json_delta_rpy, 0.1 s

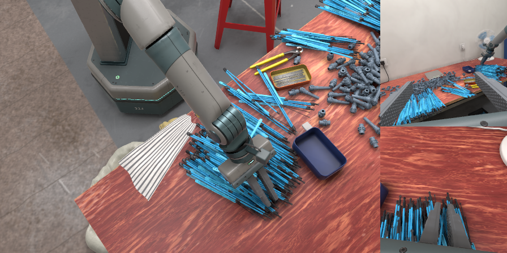R 597 -893 45, 45 -36 -82, -72 -69 -9, 14. L 617 101 306, 39 -92 -7, -92 -40 0, 128. Camera 500 -1141 913, -13 45 -88, 99 10 -9

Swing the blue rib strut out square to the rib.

{"right": {"position": {"x": 0.1, "y": 0.0, "z": 0.0}}}
